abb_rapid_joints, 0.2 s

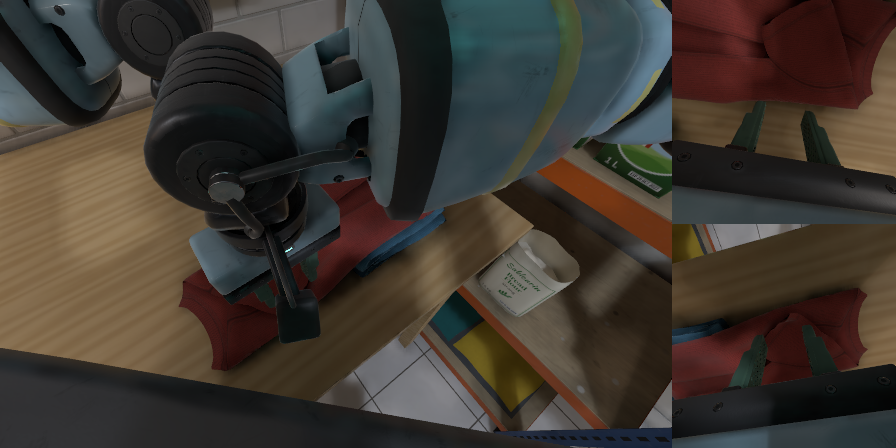R joints 136 -1 -90 107 -78 86 -116, 337 84 926, 3 -1 -100, -70 72 -3, 42. L joints 129 45 -87 116 104 -91 -65, 438 167 928, -7 -10 -99, -68 73 -2, 42. Torso joints 341. Base. Head 9 54. Camera 208 11 1231, 58 9 -81, 15 -99 0
T_ROB_R: MoveAbsJ [135.7,-1.3,-90.5,107.3,-78.2,86.4,-116.1], vmax, fine, tool0;
T_ROB_R: g_MoveTo 41.6;
T_ROB_L: MoveAbsJ [128.6,45.4,-87.2,116.4,103.6,-90.6,-65.4], vmax, fine, tool0;
T_ROB_L: g_MoveTo 42.1;
Set_torso [341.0];
Set_base [0.0,0.0,0.0];
Set_head [8.5,54.3];

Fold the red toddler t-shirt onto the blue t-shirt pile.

T_ROB_R: MoveAbsJ [131.8,-3.1,-87.6,106.9,-81.1,90.4,-114.6], vmax, fine, tool0;
T_ROB_L: MoveAbsJ [128.4,47.6,-87.1,119.1,103.6,-90.1,-64.3], vmax, fine, tool0;
Set_base [-0.1,-0.2,0.0];
